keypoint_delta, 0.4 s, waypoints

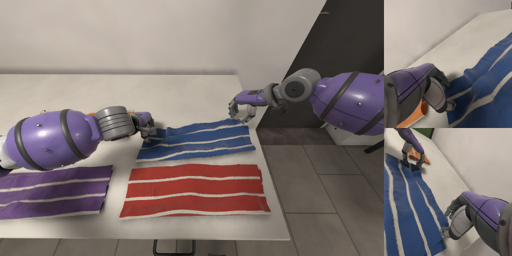R 174 416 375, -5 100 0, -72 -4 69, 29, tips 15 25 124, 21 69 125, 4 69 125, -12 70 122. L -162 462 332, 2 100 2, 0 2 -100, 37, tips 15 -21 124, 21 -73 125, 4 -72 125, -12 -73 122. Base. Head 0 52. Camera 1279, 0 79 62, 100 0 0

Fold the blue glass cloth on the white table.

R495502506523500504482499494t500492501i500508500m500508500r500508500 L500500501500500503500501494t500499500i500501500m500500500r500500500 B499500500 E500501
